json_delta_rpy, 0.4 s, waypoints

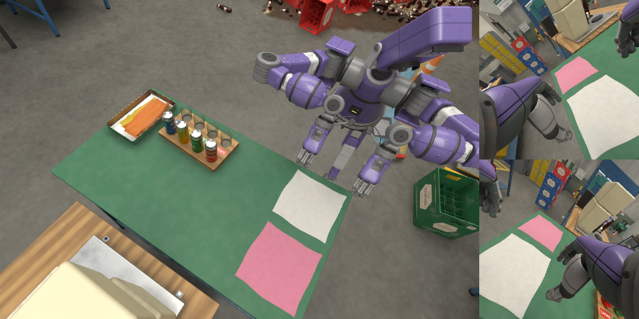R 448 -73 217, 0 0 -100, 100 0 0, 64, tips 15 7 125, 21 86 126, 4 86 126, -12 86 121. L 447 122 217, 1 0 -100, -100 0 -1, 63, tips 15 -8 125, 21 -85 126, 4 -86 125, -13 -87 121. Base. Camera 1068 -64 1035, -48 -24 -85, -53 84 6

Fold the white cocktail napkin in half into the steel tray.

{"right": {"position": {"x": 36.8, "y": 1.9, "z": -144.2}, "rotation": {"roll": 0.2, "pitch": -0.3, "yaw": -0.5}, "thumb": {"thumb_x": 0.1, "thumb_y": 0.1, "thumb_z": 0.0}, "index": {"index_x": 0.0, "index_y": 0.2, "index_z": 0.0}, "middle": {"middle_x": 0.0, "middle_y": 0.2, "middle_z": 0.0}, "ring": {"ring_x": 0.0, "ring_y": 0.2, "ring_z": 0.0}}, "left": {"position": {"x": 39.9, "y": 0.4, "z": -143.6}, "rotation": {"roll": 0.0, "pitch": 0.0, "yaw": -0.5}, "grip": 0.65, "thumb": {"thumb_x": 0.1, "thumb_y": 0.0, "thumb_z": 0.0}, "index": {"index_x": 0.0, "index_y": 0.6, "index_z": 0.0}, "middle": {"middle_x": 0.0, "middle_y": 0.6, "middle_z": 0.0}, "ring": {"ring_x": 0.1, "ring_y": 0.5, "ring_z": 0.4}}, "base": {"forward": 0.0, "left": -0.1, "turn_left": 0.0}}
